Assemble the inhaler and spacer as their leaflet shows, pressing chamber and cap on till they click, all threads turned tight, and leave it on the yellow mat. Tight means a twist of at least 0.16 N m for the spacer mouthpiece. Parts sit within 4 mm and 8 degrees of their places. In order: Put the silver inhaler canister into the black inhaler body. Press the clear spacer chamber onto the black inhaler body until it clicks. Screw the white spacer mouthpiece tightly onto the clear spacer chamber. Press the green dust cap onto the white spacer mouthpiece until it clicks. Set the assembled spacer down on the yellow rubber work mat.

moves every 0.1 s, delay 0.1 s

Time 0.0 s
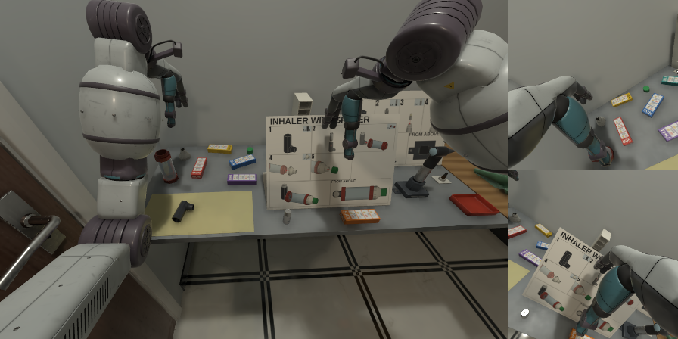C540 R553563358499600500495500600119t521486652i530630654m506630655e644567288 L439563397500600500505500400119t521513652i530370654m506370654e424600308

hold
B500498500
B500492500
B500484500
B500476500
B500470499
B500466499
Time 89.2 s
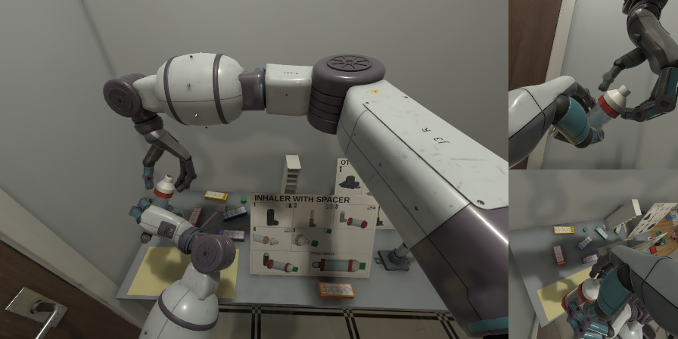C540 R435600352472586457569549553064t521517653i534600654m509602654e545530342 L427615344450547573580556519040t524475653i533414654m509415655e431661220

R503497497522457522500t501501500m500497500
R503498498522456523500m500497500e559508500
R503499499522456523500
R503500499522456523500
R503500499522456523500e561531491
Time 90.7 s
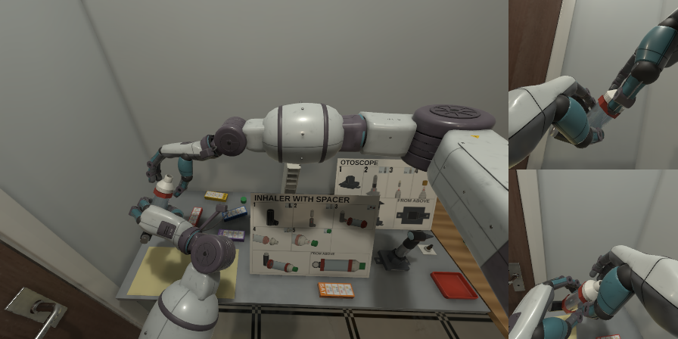C540 R436600352455584471414468541060t522518653i534599654m509598654e595556335 L427615343449547572580557519040t524475653i533414654m509415655e430661219

R500500502508482509500
R501502501509480510500
R501502500511476512500
R501503501513473513500
R500503501512474513500
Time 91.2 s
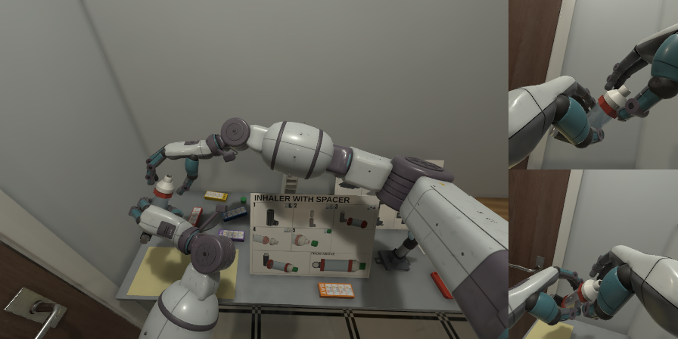C540 R437600352450581468415448499060t522518653i534599654m509598654e589584330 L427615343449547573580557519040t524475653i533414654m509415655e430661220

R499502501509480510500
R499501500506487506500e482509500
R499500500503493502500
hold
hold
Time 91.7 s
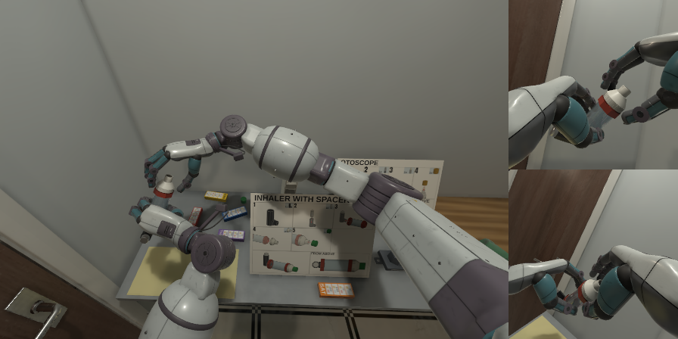C540 R436600352449579465424440476060t522518653i534599654m509598654e581591330 L427615344449547573580557520040t524475653i533414654m509415655e431661220

hold
hold
hold
hold
R500500500500500499500t500504500i500496500m500496500
Rt500505500i500495500m500495500
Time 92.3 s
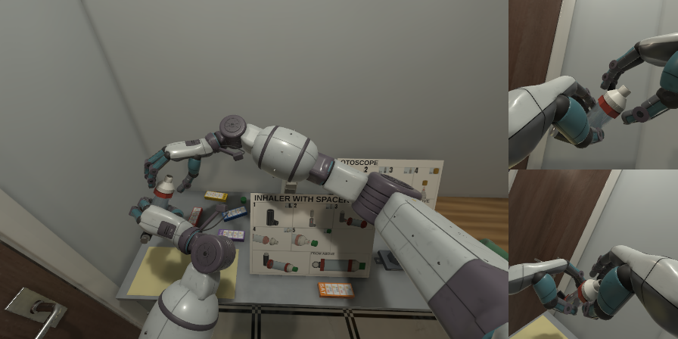C540 R436600352450579465423441477059t522518653i534598654m509597654e580591330 L427615344449547573580557519040t524475653i533414654m509415655e430661220

R499500500
Rt500504500i500496500m500495500 Lm500518493
Ri500496500m500496500
Rt500503500i500496500m500495500
Rt500503500i500496500m500496500
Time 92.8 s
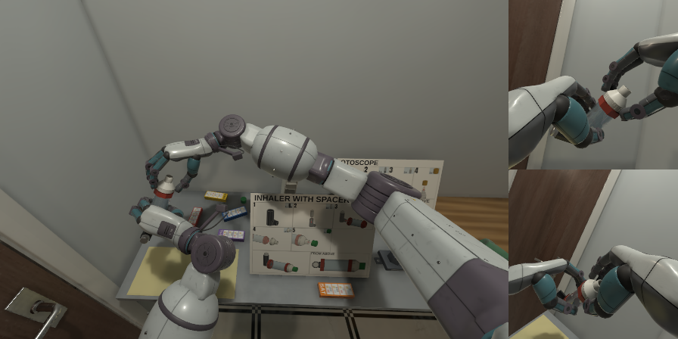C540 R436600352450579465423441477045t522524653i534590654m509590654e580591330 L427615344449547573580557519040t524475653i534414654m510415655e430661220

Rt500499500i500496500m500501500
R500500500499502499500i500496500m500501500
R500500499494512494500t500506499i500499500m500497499
R500500499488524488500t501522496i499492498m500489497
R501498498486529487500t503534491i498485496m499483494e535457506
R501498498488526488500t503536489i498483495m499481493
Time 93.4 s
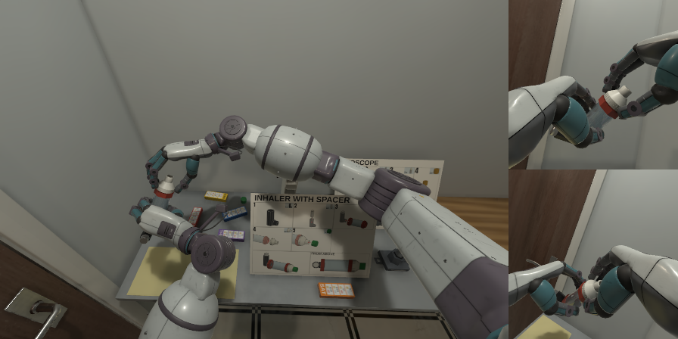C540 R436600352452581467414449500041t521527653i534587654m509589654e589581331 L427615344449547573580557519040t524475653i534414654m510415655e430661220

R500498498490522490500t504537489i498482495m499480493
R498498499491520491500
R498499499491520491500
R499498499491520491500i498483496
R500498498491519491500e497448506
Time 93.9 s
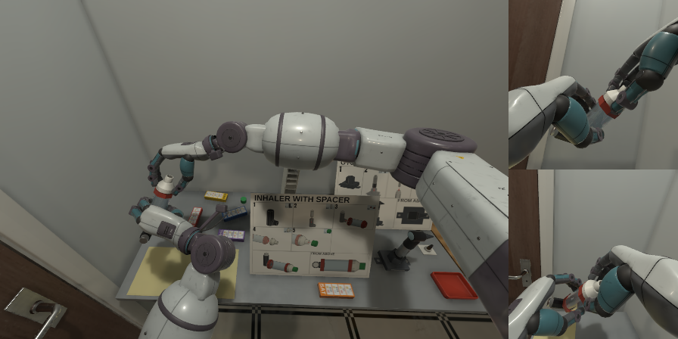C540 R436600352455584470414469541040t521527653i534586654m509588654e594552335 L427615344449547573580557519040t524475653i534414654m510415655e430661220

R500498498491518491500e496475503
R500500499491518491500e496502502
R499499500492519491500e494516501
R499499500489524488500e488520503
R498498500485531485500
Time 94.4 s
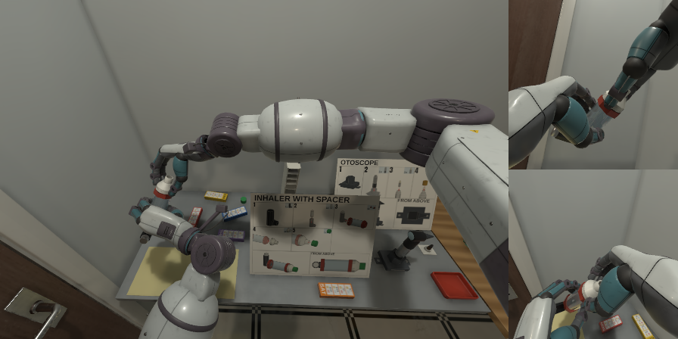C540 R436600351459586471430491570039t521527653i534586654m509588654e591551336 L427615343450547573580557519040t525475653i534414654m510415655e430661219

R497499499482536482500
R496499500480541479500e454471513
R496500500479543477500e444466512
R497500500478544476500e439468510
R498500500478544476500
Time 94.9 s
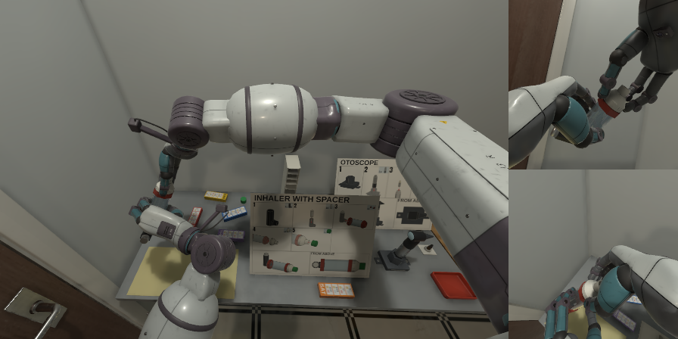C540 R435600352466588467493533594039t521527653i534586654m509588654e570541342 L427615344449546573580556520040t525475653i534414654m510415655e431661220

R498501499478544476500e437475503
R498499499481537479500e445478500
R498498499488521487500
R499500498495507494500
Rt509537488
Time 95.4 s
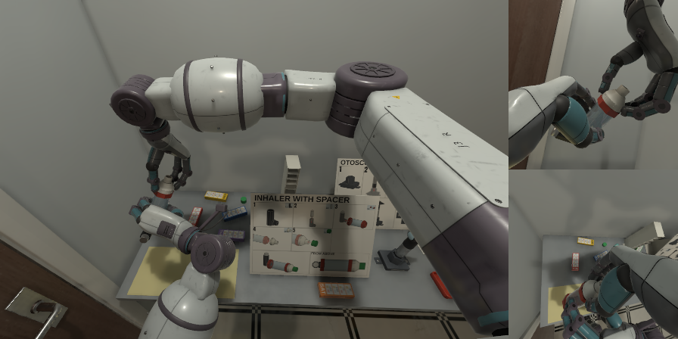C540 R435600352471587460555550567039t518527653i535585654m509589654e551534343 L427615344450547573581556519040t525474653i534414654m510415655e431661220

R501498498
hold
R499500498497502498500
R499500499494509495500
R499500499491516492500t510537488
